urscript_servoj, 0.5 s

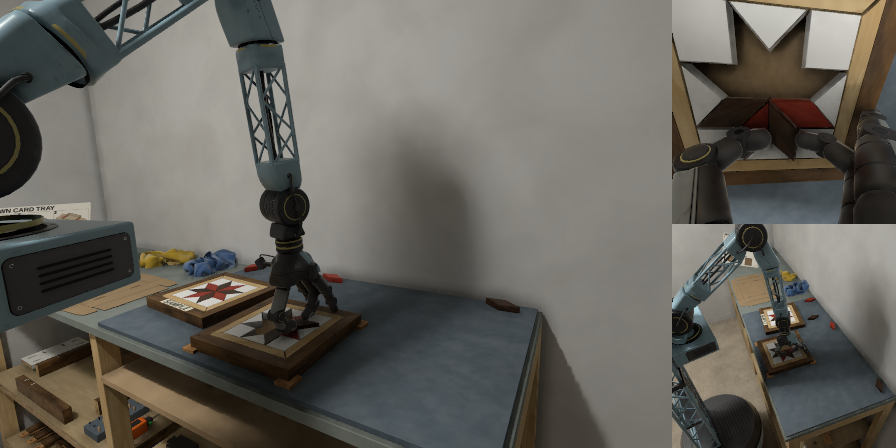R joints 17 45 0 127 12 2 -18, 548 -150 49, 8 -2 -100, 98 -20 9, 28, tips 0 -28 158, 30 106 171, 0 24 160, -30 100 174. Torso joints 666. Base. Camera -181 -535 420, 92 36 -17, 36 -93 -4
servoj([0.2962, 0.7908, -0.0047, 2.2227, 0.2112, 0.0423, -0.3078])
rq_move(208)
set_thumb([0.000, -0.028, 0.158])
set_index([0.030, 0.106, 0.171])
set_middle([0.000, 0.024, 0.160])
set_ring([-0.030, 0.100, 0.174])
set_torso([0.666])
set_base([0.000, 0.000, 0.0000])

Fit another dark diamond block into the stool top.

servoj([0.2964, 0.7943, -0.0051, 2.2185, 0.2113, 0.0479, -0.3077])
rq_move(200)
set_thumb([0.000, -0.030, 0.158])
set_index([0.030, 0.107, 0.171])
set_middle([0.000, 0.026, 0.160])
set_ring([-0.030, 0.099, 0.174])
set_base([0.000, 0.000, -0.0001])
